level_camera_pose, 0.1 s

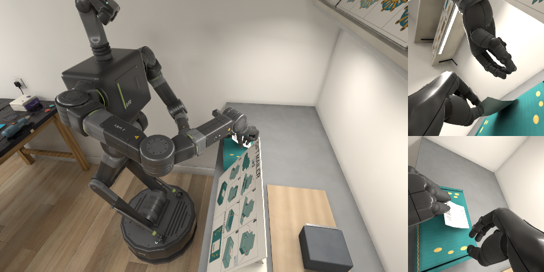R 149 638 708, 1 100 0, 69 0 72, 12, tips 15 33 124, 23 60 125, 6 60 125, -10 40 66, -22 39 60. L 107 653 793, 77 56 29, -58 82 -4, 0, tips 16 -39 124, 17 -51 125, 6 -45 66, -10 -41 59, -22 -40 54. Base. Camera 1606, -3 64 77, 100 4 0
R537659427501600500569500572012t500500500i500500500m500500500r500500500l500500500 L527663448577556529442582496000t500500500i500500500m500500500r500500500l500500500 B500500500

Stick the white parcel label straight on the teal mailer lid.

R537659427500600500569500572012 L525665448t502496499i500504499
